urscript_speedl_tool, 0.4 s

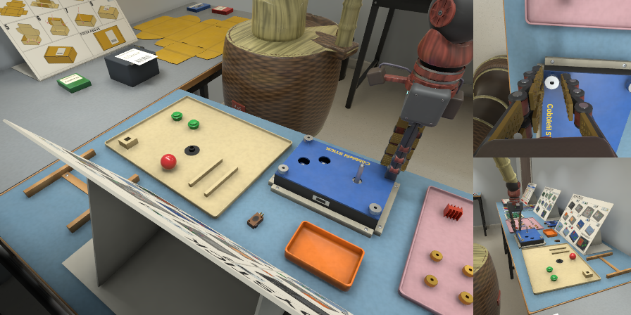R 296 395 418, 0 100 0, -49 0 -87, 25. Camera 457, -1 66 75, 100 1 0

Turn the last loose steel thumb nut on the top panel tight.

speedl(in_tool([-0.002, 0.000, 0.001, 0.00, 0.00, 0.15]), a=5)
rq_move(236)
